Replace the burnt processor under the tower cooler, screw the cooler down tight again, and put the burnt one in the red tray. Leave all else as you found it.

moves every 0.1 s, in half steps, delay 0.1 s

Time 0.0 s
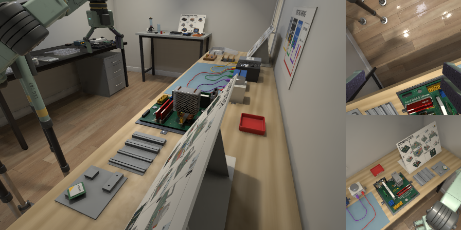C531 R429545454500600500572500569120e407517373

hold
B503502504
B512506514
B524511527
B536517540
B545522551
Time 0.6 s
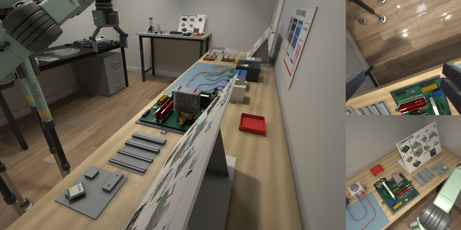C531 R437545460500600500567500574120e421517378

B552526559
B555528564
B555528564
B554528563
B549525557
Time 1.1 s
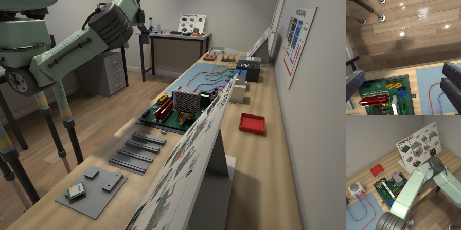C531 R462545484500600500548500588120e465517400

B542521549
B532516537
B522510525
B510504512
hold
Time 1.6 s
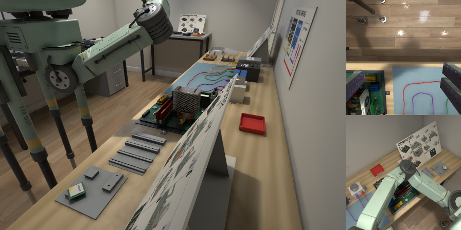C531 R472546499500600500536500593120e486517416

hold
hold
hold
hold
hold
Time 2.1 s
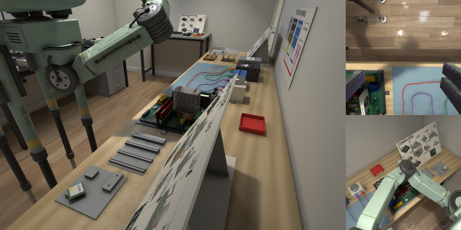C531 R472545499500600500536500593120e486517416

R506502483
R517506464500500500460
R527510439500500500460
R536512418500500500460
R542514407500500500460
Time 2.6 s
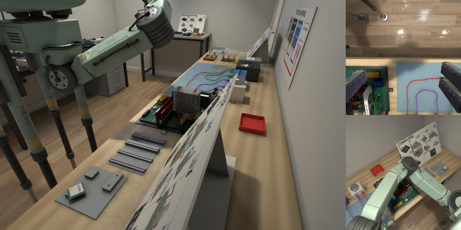C531 R477547487500600501536499593110e487520404

R544514401500500500460e482506398
R544514403498500500460e474504399
R544514401498500500460e465502402
R544514403498500502460e461502408
R544512403498500502460e460506415
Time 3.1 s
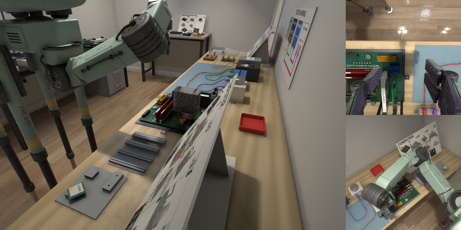C531 R489551460500600501536499593065e480523376

R544514401498500500460e451504416
R544516401500500500467e450508422
R544514403e449504432
R544514403e446502438
R544514401e449506444
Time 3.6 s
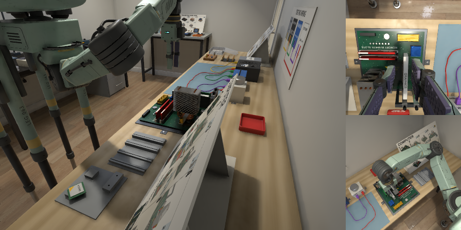C531 R501555433499600501536499593023e466525356

R542514405e448498452
R542514407e451498459
R539512413
R532510434
R520506456
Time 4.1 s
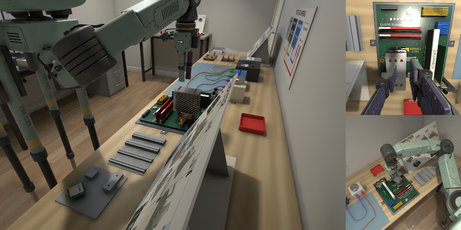C531 R511559410499600501536499593023e455527346

R509502481
hold
hold
hold
R500500500
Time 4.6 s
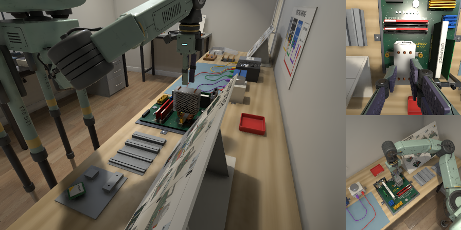C531 R513559408500600500536500593023e455528345

R502502502498508500497
R505502509498520500497
R507502519498538500500
R512504528498556500500
R514504532498568500500
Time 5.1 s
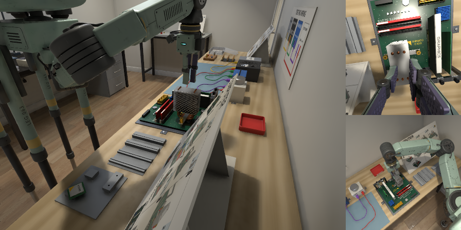C531 R514560411500600499560501580020e456524348

R514504532496572499500
R516504533496576499500
R515506534496576497500e522488527
R512512530496574497500e523500521
R509522521498574498500e514496516
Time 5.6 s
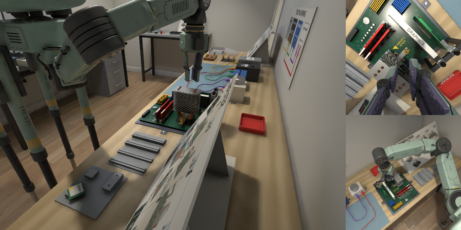C531 R518561420498600495597503523020e461518356

R506536513499576496500e512514502
R501548504499576496500e507520493
R500556498499574496500e500518488
R499556496499576496500e504530486
R498554498501574496500e506528489
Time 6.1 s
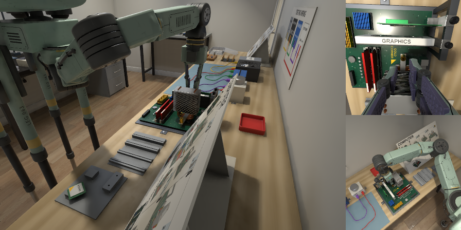C531 R519574421498600495588499453020e463523354

R500556498501572496500
R500550498499560496500e501512494
R498542498498542498500e507530491
R498538500500524500500e508536489
R500534500e507528493
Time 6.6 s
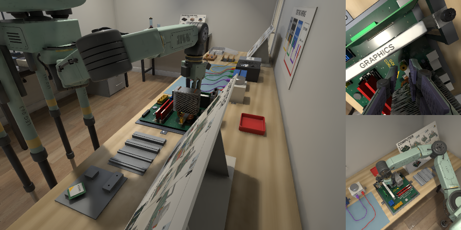C531 R518587421498600495557497418020e464529352

R500524498500502500480
hold
R500502500
hold
hold
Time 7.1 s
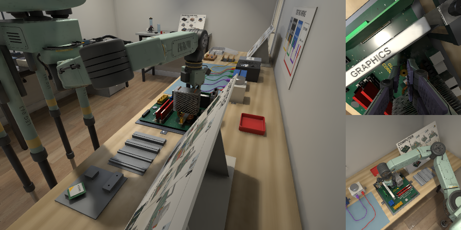C531 R518591421498600495556497417012e465531352

hold
hold
hold
hold
hold
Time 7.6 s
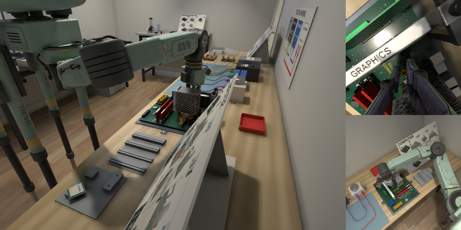C531 R518591421498600496556498417011e465532352

R500498500500454500500
R500498498502406502500
R500498498501390504500
R502500498501392506500
R502500500501390506500
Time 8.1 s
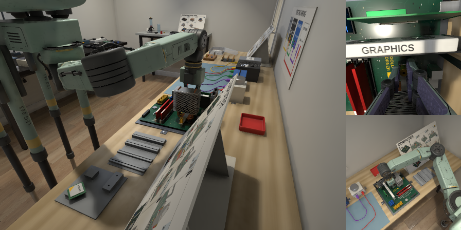C531 R518591420498600496599501487010e466537350

R502500500501392506500
R502500500501390504500e502506500
R502500498501390504500e498496500
R502500498501390506500
R502500498501390506500
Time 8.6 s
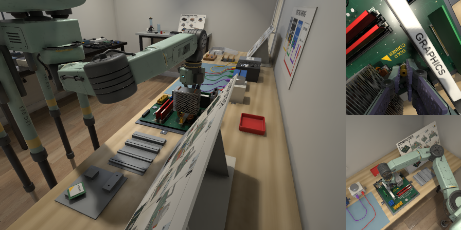C531 R518591420499600495570504571010e467540350

R502500500501392506500e500492502
R502500500501392506500e499484504
R502500500501394506500
R502500500501394506500
R502500500499394506500
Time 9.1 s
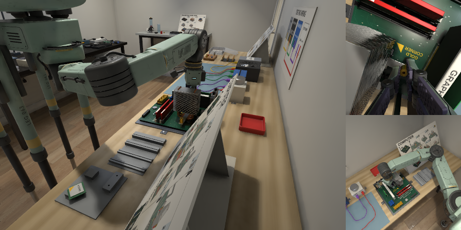C531 R519590420499600496478503597010e467542350

R502500500499398506510
R502500500499438504509
R502500500500490500500
R500500500498544498500
R498500500498586498500
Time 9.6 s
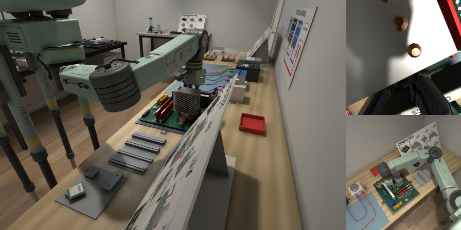C531 R519590420498600495455504589019e468543350

R498500500499604496500
R500500500499608494500
R500500500499610496500
R498500500499610496500
R500500500499606496500
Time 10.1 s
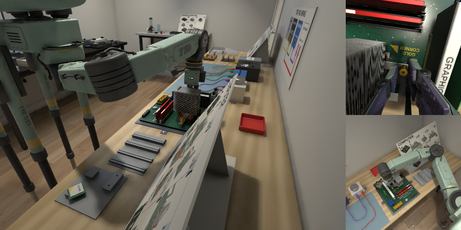C531 R519590420498600495543505590019e466537351

R498500500499608494500
R500498500499608494500
R500500502499606496500
R500500500499606496500
R500500500499608494500e495486503
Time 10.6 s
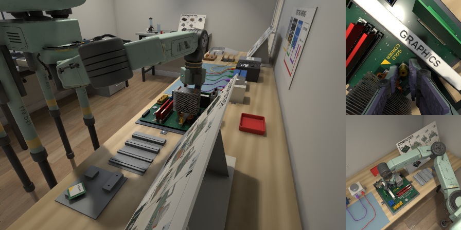C531 R519591420498600495599502511019e464529352

R500500500499606496500e500500500
R500500502499606496500
R500500502499610496500e502504500
R500498500499600494489e502510498
R502500500499562496500
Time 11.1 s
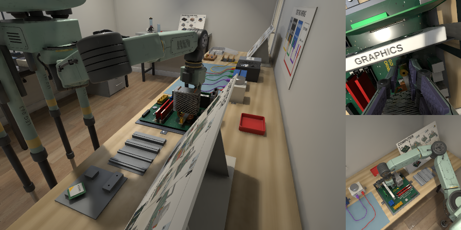C531 R519590421498600496564498423019e464529352

R500500500498510500500
R498500500500456502500
R500500500501414504500
R502500500503396507500
R502500500503392507497
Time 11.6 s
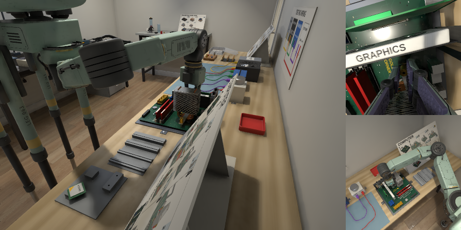C531 R518590420498600495595501468011e465533351

R502500500501392504497
R502500500501394504497
R502500498503392505500
R502500498503392505500
R502500500501390504500e500500500
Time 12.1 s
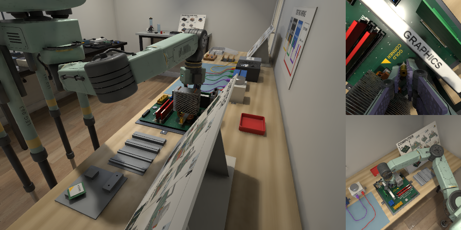C531 R518590420498600496584504555011e467540350

R502500500501392506500e500492502
R502500500501392506500
R502500500501394506500e504510501
R502500500501390504500e500492502
R502500500501392504500
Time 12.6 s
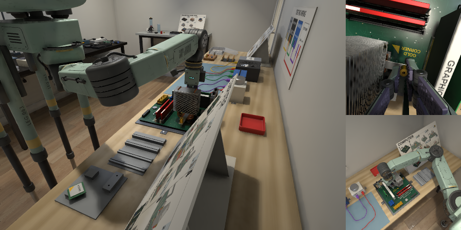C531 R519590420499600495496505600011e467540350

R502500500501394506500
R502500500501402506508
R502500500501440504500
R502500500500488500500
R500500500498544498500
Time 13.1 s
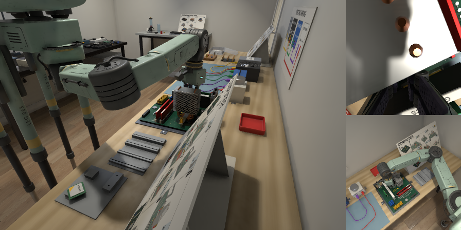C531 R519590420498600495440503580019e468543351

R498500500499586496500
R498500500499606496500e492470501
R500500500499606496500
R500500500499608494500
R498500500499608494500
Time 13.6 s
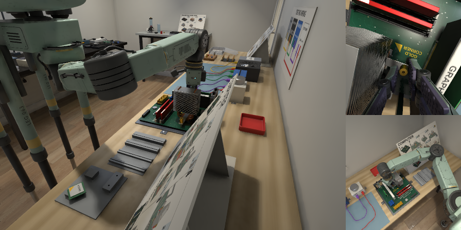C531 R519590420498600495523505597019e466536351

R500500500499608496500
R500500500499608496500
R500500500499608496500
R498500500499608494500
R498500500499606496500e498492502
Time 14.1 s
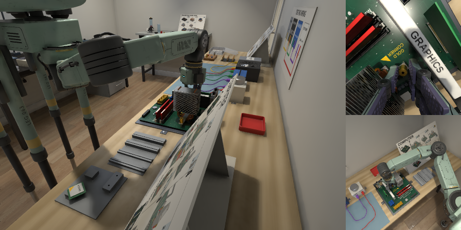C531 R518591420498600495595503531019e464528352

R500500500499608496500e502500502
R502500502499608494500e500496502
R500498502497608493500e502504500
R500498500499608496500
R502502500499598496489e504510499
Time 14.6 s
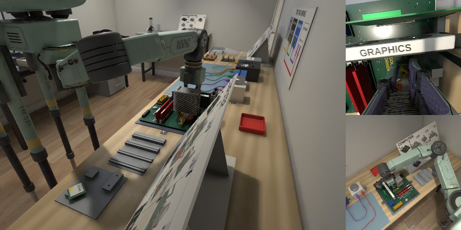C531 R519590420498600495570498429019e464528352

R502500500498562498500e507520497
hold
hold
R500500500
hold
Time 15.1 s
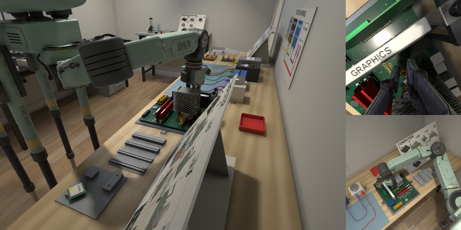C531 R518590421498600495557498418011e465531352

hold
hold
hold
R500500500500454500500
R500500500502410502500
R500500500501394504500
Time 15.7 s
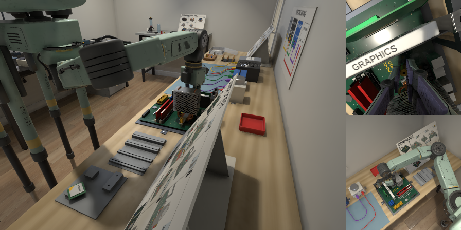C531 R518590421499600495581499441011e465533351

R502500498501394506500
R502500498501390506500
R502500498501392504500
R502500500501390504500
R502500500501392506500e502502500
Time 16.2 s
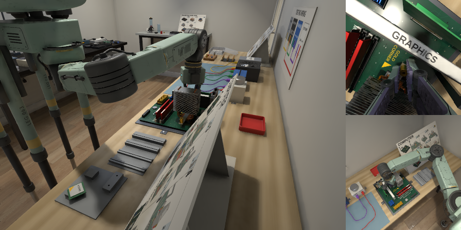C531 R518590420499600495593503537010e467540350

R502500500501392506500e498492500
R502500500501394506500
R502500498503392507500e504512501
R502500500503390507500e498492500
R502500500501392504500
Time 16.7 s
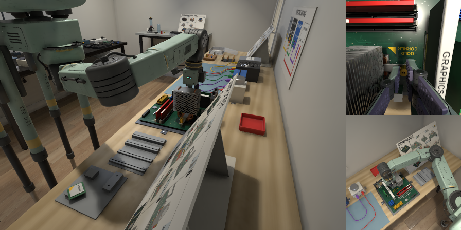C531 R518590420498600496517504598010e467540350

R502500500501394504500
R502500500501394506500
R502500500501398506508
R502500500500438502500
R502500500500488500500
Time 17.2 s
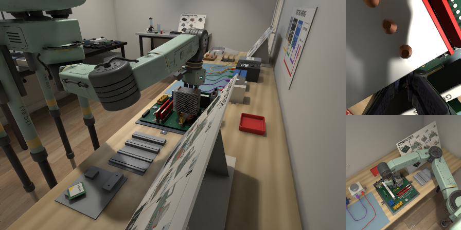C531 R519590420498600495436503577015e468544350

R500502500498544498500
R498500500499586496500
R498500500499604496500
R500500500499608496500
R500500500499608496500
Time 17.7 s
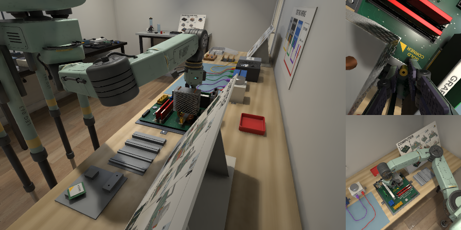C531 R519591420498600495503505600019e467539351

R498500500499608494500
R498500500499608494500
R500500500499610496500
R500498500499608496500e491464507
R500500502499608496500
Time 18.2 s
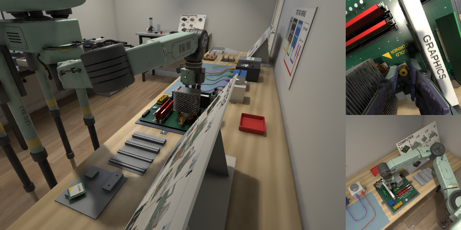C531 R519591420498600495587504549019e465531351

R500500500499606494500
R500500500499608494500e498496500
R500498500499606496500e500504498
R500500502499606496500e500496502
R500500502497608493500e502504500
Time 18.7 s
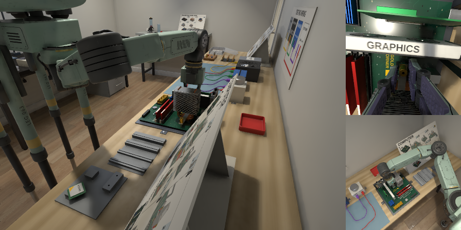C531 R519590420498600495588499452019e464528352

R500500500499598496489
R502500500500560498500
R500500500500512500500
R500500500500456502500
R500500500502412502500
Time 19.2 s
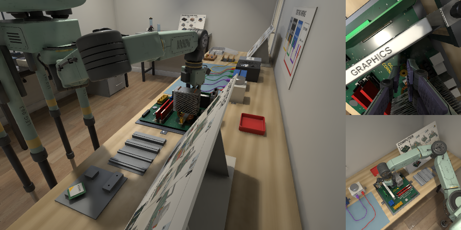C531 R518590421498600495574498433011e464529352

R500500500501394504500
R500500500501392504500
R502500500501390506500
R502500498503392507500
R502500498503392507500
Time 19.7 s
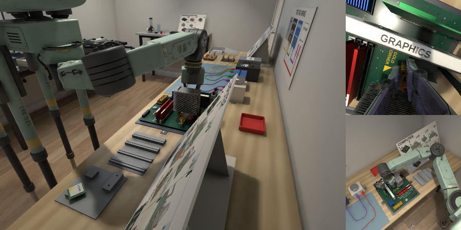C531 R518590420498600495598503517011e466536351

R502500500501392504500
R502500500501392504500
R502500500501394506500e500498500
R502500500501390506500
R502500500501392506500
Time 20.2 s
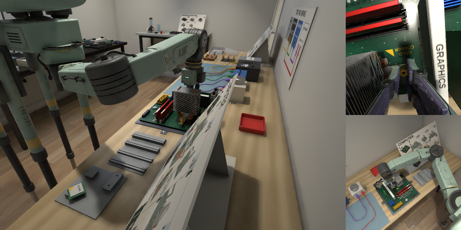C531 R518590420499600495537505593010e467540350

R502500500501392506500e502498502
R502500500501392506500e496480501
R502500500501392504500
R502500500501398504508
R502500500501438504500
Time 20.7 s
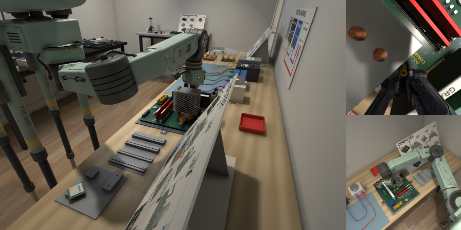C531 R519590420499600496438503578015e467541350

R500502500500490502500
R500500500498544498500
R500500500499586496500
R498500500499606496500
R498500500499606496500
